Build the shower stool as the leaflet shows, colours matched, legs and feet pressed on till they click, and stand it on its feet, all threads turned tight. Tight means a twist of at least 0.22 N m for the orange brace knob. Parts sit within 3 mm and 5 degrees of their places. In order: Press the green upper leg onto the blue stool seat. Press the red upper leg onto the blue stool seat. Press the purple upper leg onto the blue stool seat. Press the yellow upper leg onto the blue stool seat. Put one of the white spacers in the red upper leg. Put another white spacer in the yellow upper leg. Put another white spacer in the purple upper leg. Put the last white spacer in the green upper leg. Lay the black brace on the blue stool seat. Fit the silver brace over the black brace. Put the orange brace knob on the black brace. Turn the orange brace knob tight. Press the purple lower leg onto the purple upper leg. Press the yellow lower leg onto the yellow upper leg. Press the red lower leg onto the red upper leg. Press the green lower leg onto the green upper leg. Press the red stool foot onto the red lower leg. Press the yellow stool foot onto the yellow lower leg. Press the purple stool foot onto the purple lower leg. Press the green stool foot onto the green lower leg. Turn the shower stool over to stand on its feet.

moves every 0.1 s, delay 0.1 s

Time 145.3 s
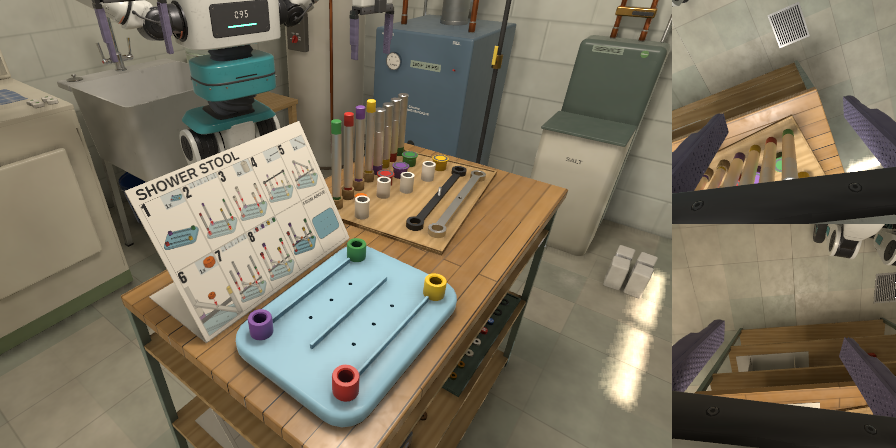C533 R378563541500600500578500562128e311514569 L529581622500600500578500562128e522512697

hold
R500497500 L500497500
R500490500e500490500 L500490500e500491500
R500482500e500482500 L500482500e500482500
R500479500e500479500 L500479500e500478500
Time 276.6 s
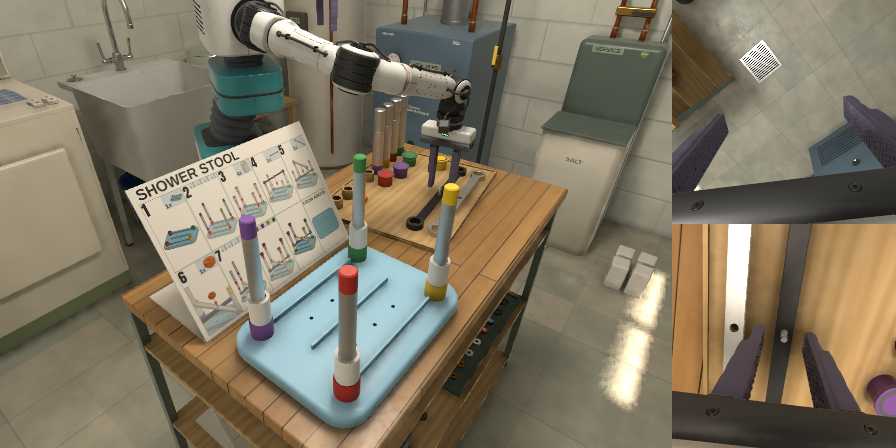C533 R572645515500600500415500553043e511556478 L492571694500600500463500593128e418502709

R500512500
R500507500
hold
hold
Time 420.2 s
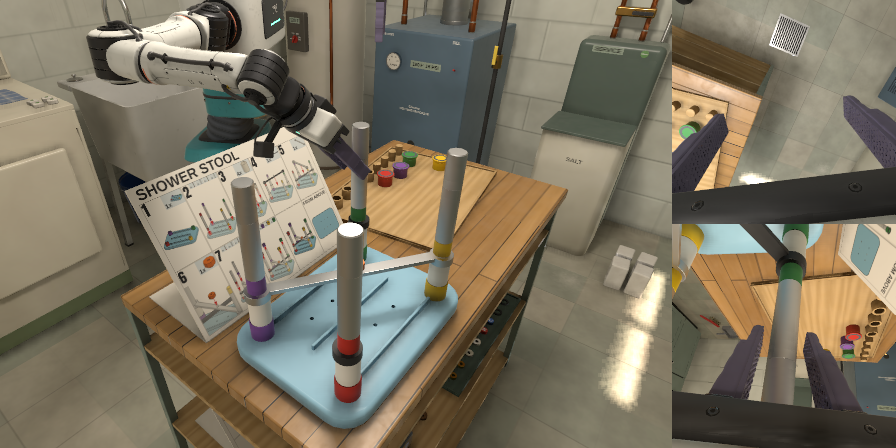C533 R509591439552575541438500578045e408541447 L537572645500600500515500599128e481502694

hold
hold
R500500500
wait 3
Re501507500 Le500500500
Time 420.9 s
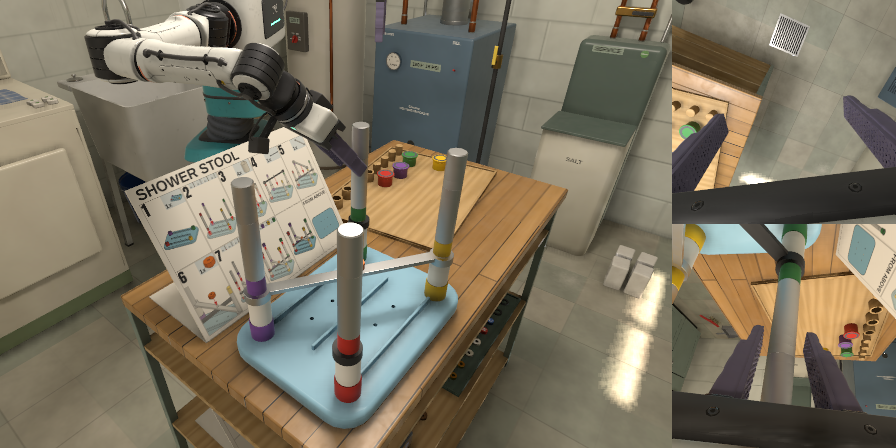C533 R508590438552575541438500578045e407541447 L537572645500600500515500599128e481502694

hold
Re501508500 Le500500500
R499501500499500501500
Re501508500 Le500500500
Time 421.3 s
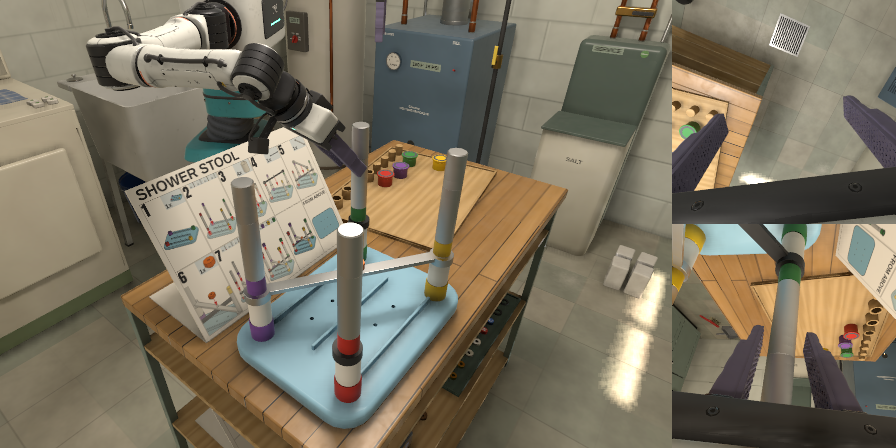C533 R508590438552575541438500578045e407544447 L537572645500600500515500599128e481502694

R500501500
Re501508500 Le500500500
hold
Re502508501
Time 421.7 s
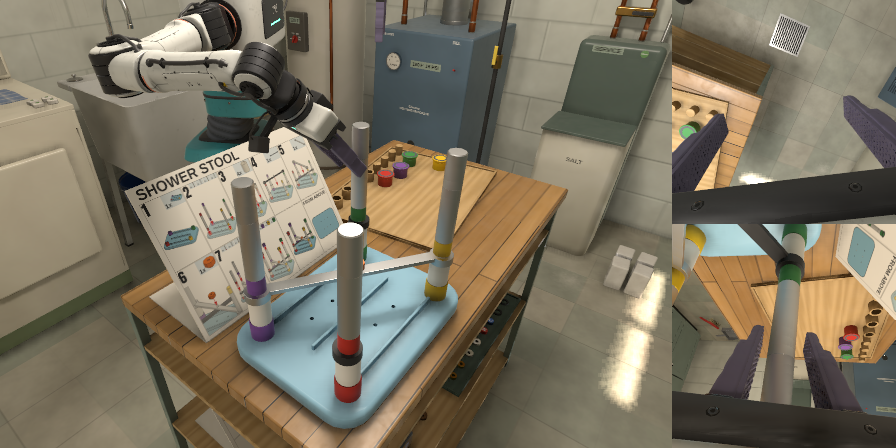C533 R508590438552575540438501578045e408547447 L538572645500600500515500599128e481502694

hold
Re502510501
hold
Re501509501
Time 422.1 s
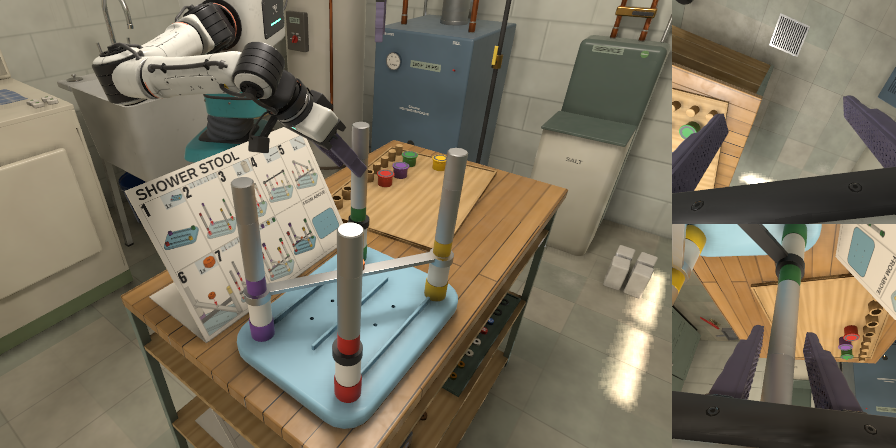C533 R508590438552575540438501578045e408550447 L537572645500600500515500599128e481502694

Re502511501
Re503512501
hold
Re503510501
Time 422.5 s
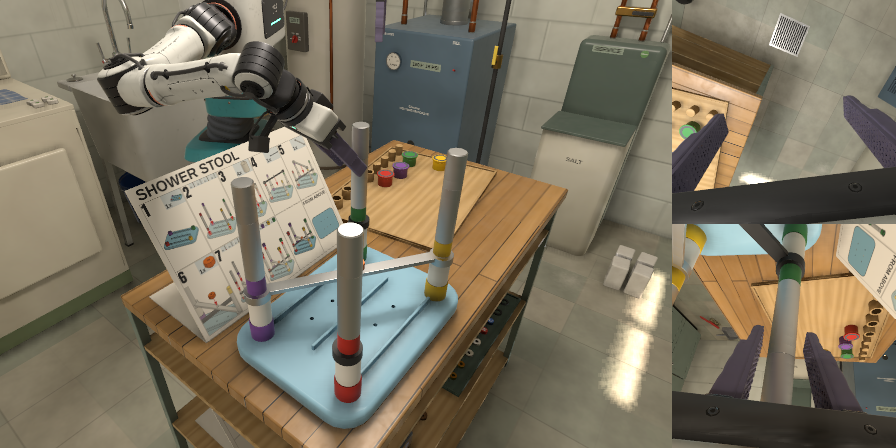C533 R508590438552575540438501578045e409555447 L538571645500600500515500599128e481501694

Re505513501
hold
hold
hold
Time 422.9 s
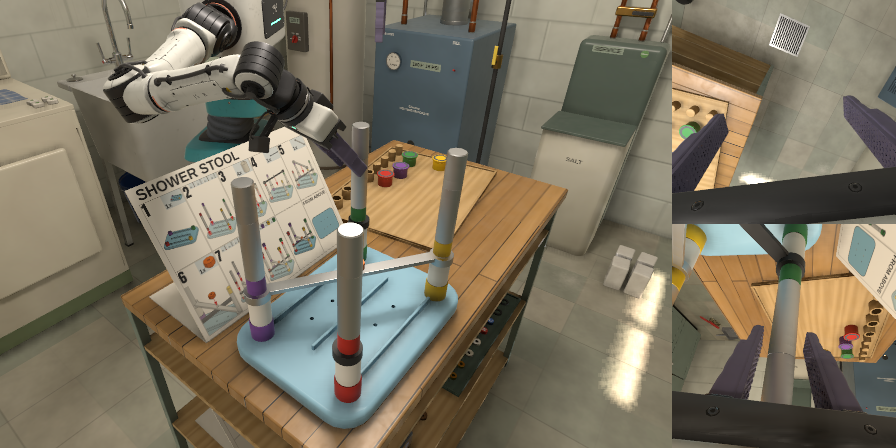C533 R508590438552575540438500578045e411558448 L538572645500600500515500599128e481502694

hold
R498492499501500500513
R495482497
R492468494500501500500e500488498
R490457493500503500500e502486497
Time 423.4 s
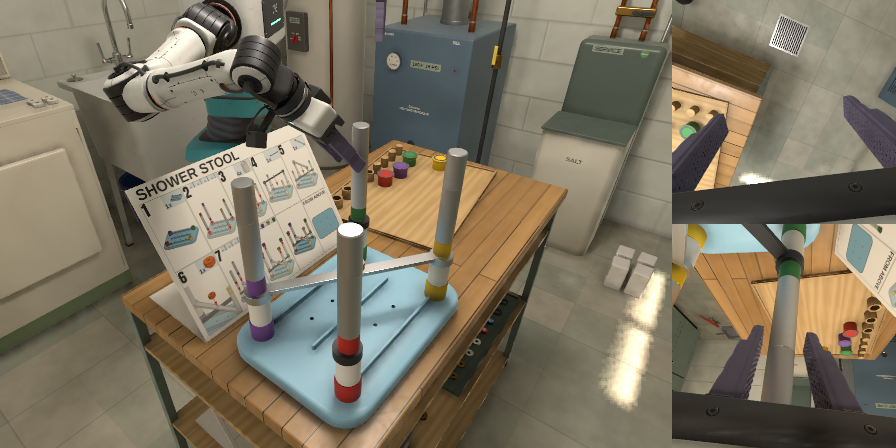C533 R507586438552575541438500578045e411558447 L538572645500600500515500599128e481502694

R490450493500505500500
R492447493500507500500
R494446494500508500500
R496446495500510500500
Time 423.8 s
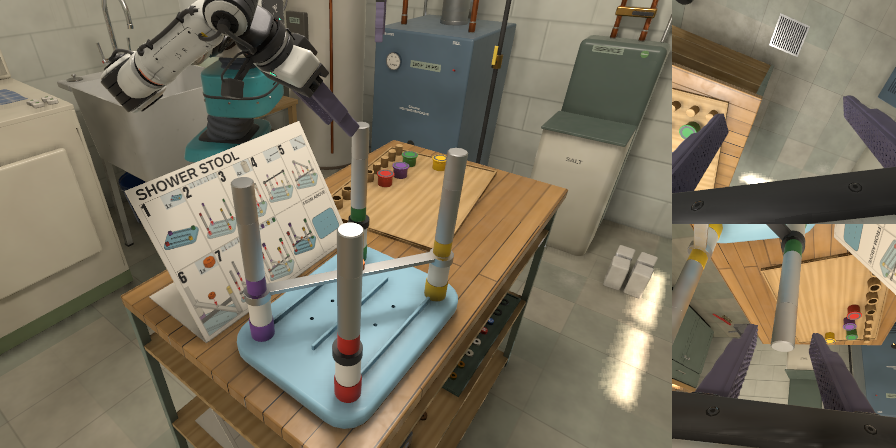C533 R503565434555575537444500583058e412552446 L537571645500600500515500599128e481502694

R501446498500511501500
R507448503500511501500
R516457510500510500500
R524469516500510500500
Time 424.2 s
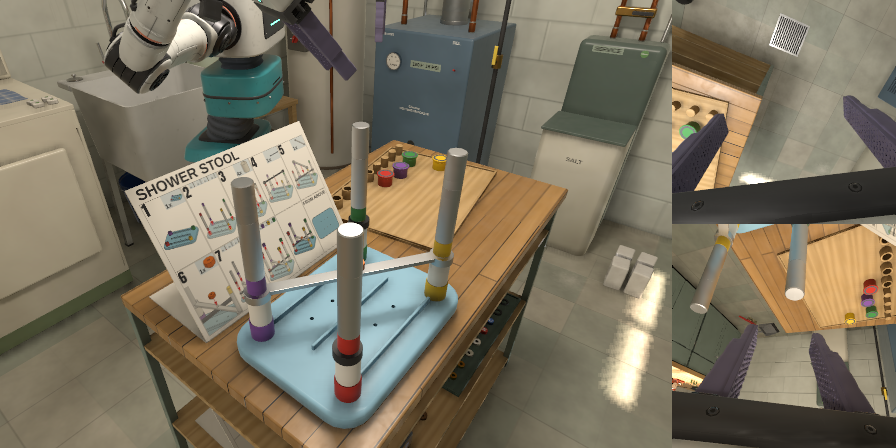C533 R503542434560575528458500591058e417542445 L537571645500600500515500599128e481502694

R534484522500511501500
R541497528500511500500
R542509531500511500500
R540517532500511500500
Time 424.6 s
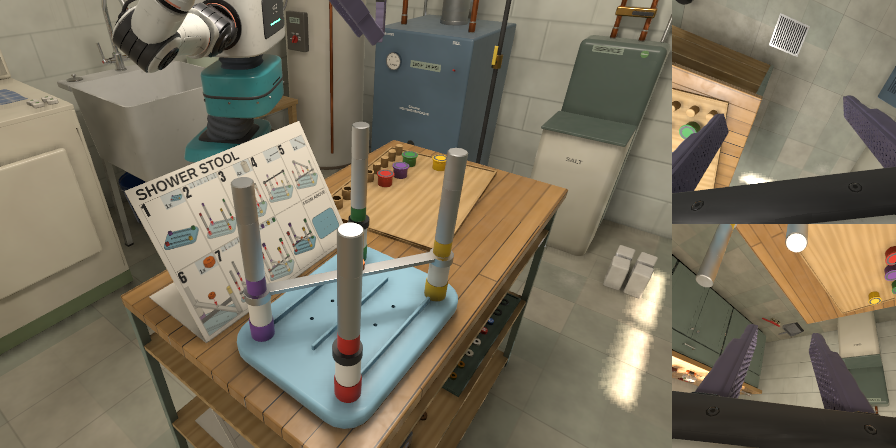C533 R517533443563576518474500596058e423534445 L537572645500600500515500599128e481502694

R538522532500511500500
R535526532500511499500
R532529533500510499500
R530531533500509499500e512492502
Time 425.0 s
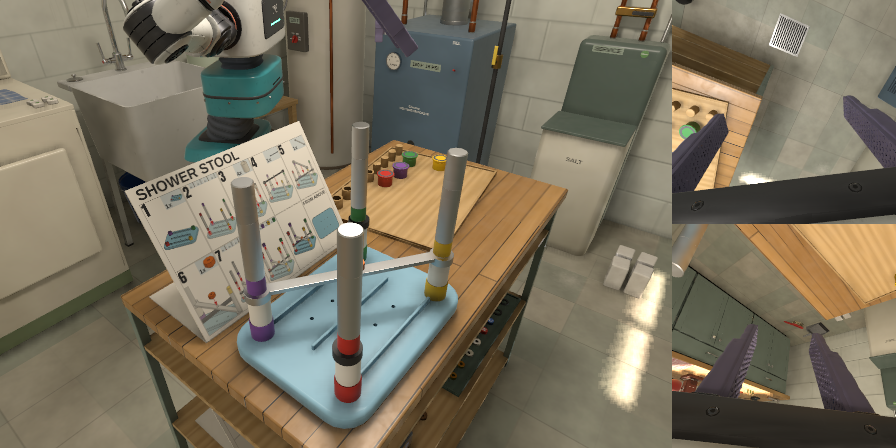C533 R534542457564576506491500600058e428532446 L538572645500600500515500599128e481502694

R527534534501508499500e514490503
R523535534501507499500
R519537534500507499500
R517539535500507498500
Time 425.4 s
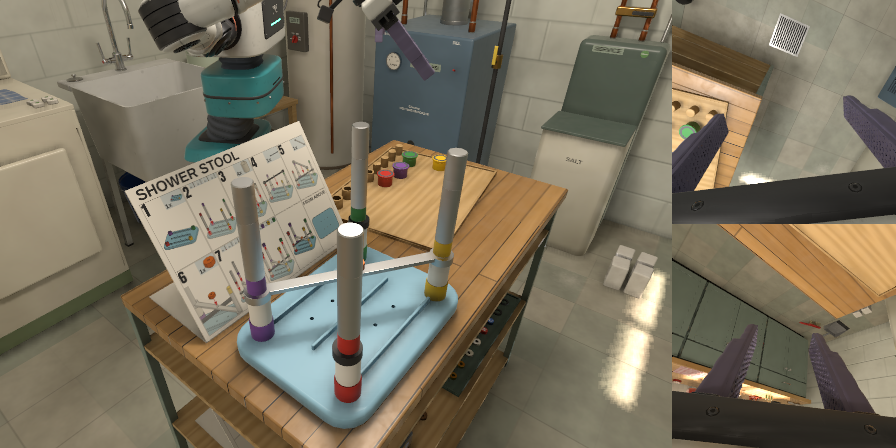C533 R546556472565576498504500600058e435528447 L537572645500600500515500599128e481502694

R513540536500506498500
R508540536500505498500
R503540535500505498500e526495509
R500541535500505498500
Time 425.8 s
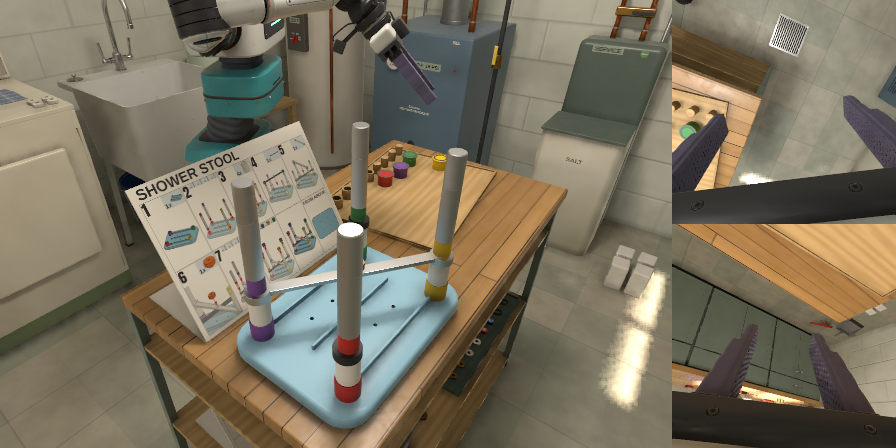C533 R552574487566574491513500599058e446526450 L538572645500600500515500599128e481502694

R496541535500505499500
R493541535501505499500
R490540534501505498500
R487540533500505498500e538509521
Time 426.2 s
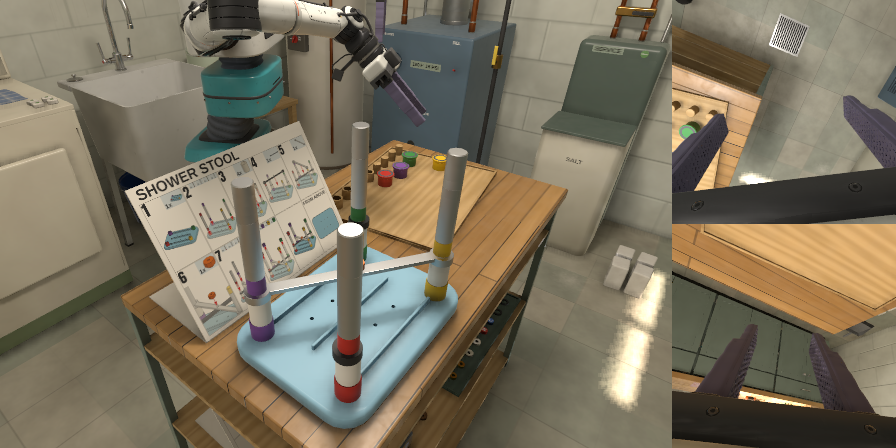C533 R551592503567573486521500598058e460526455 L538572645500600500515500599128e481502694

R485540533500506499500e541511526
R483540533500506499500e541518529
R481540532500506499500e539523531
R480539531500506499500
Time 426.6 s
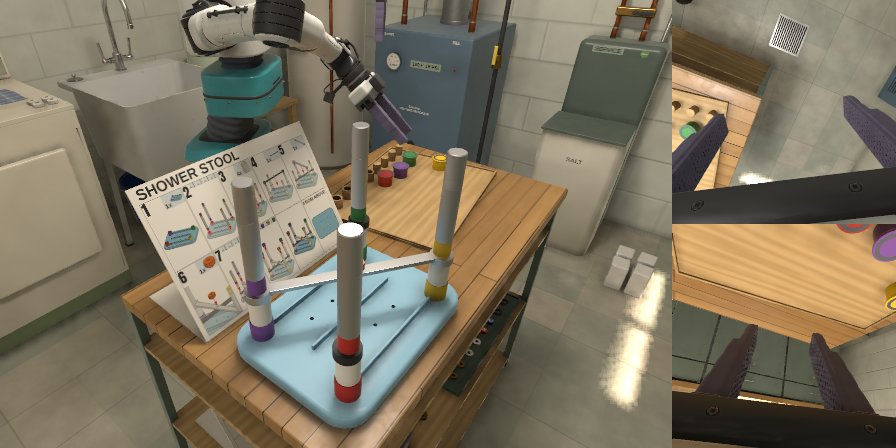C533 R545609517567571479529500596058e478532466 L537572645500600500515500599128e481502694

R479539531500505500500
R478539530500503500500
R480536526e519531532
R483531522e513526527
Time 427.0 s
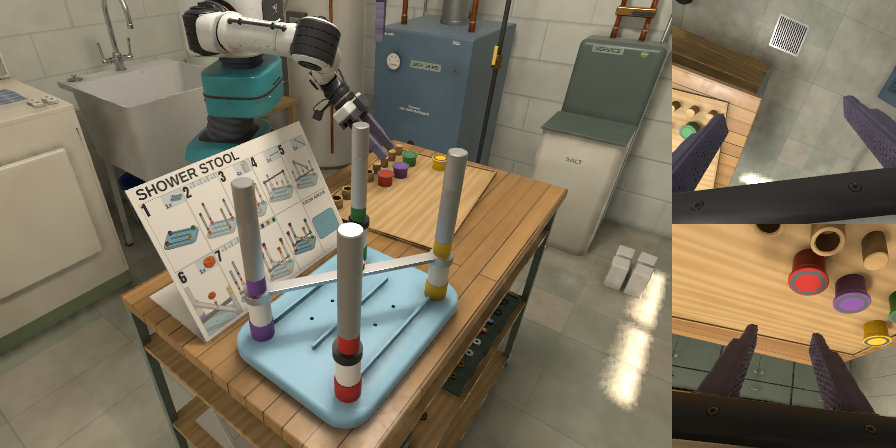C533 R535627531566570474536500593058e492546481 L538572645500600500515500599128e481502694

R491522514e507518517
R497514506e502511507
R500506501e500504502
hold
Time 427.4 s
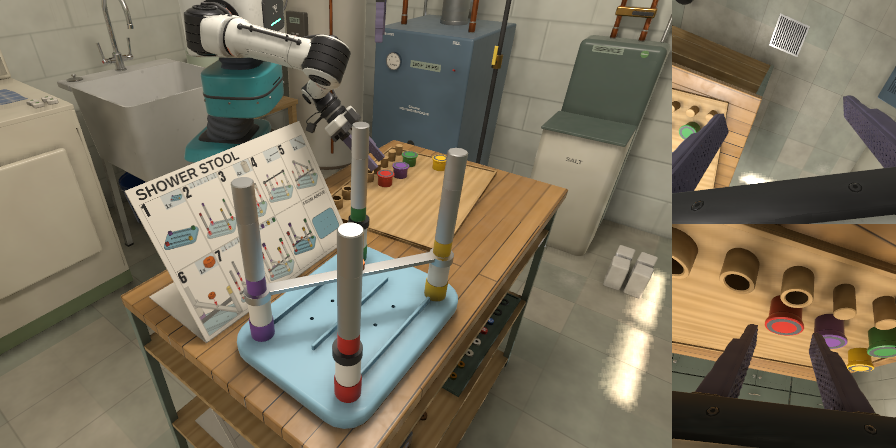C533 R531637538566570474537500593058e496554489 L537572645500600500515500599128e481502694

R500500500
hold
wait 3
R500500499
hold
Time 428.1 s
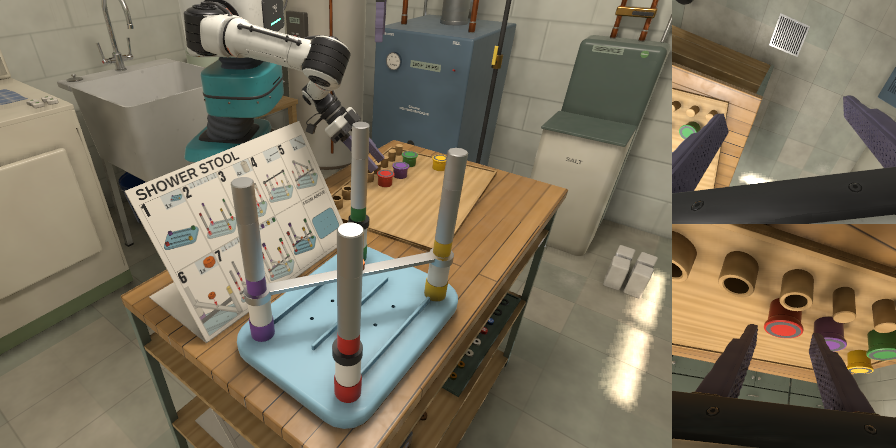C533 R531637538566571474536500593058e496554489 L537572645500600500515500599128e481502694

hold
hold
R504506499
R509512497500501500500
R513516495
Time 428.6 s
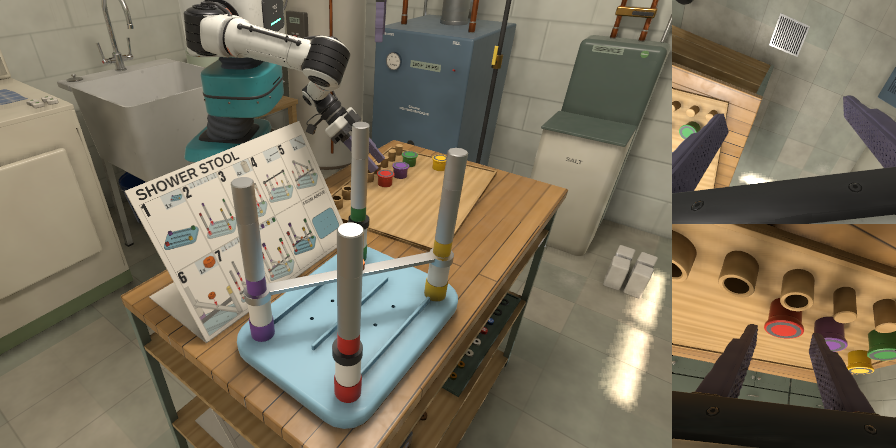C533 R532638537566570475536500593058e495555489 L537572645500600500515500599128e481502694

R515517494
R513515494
R510511496e500502501
R506506498
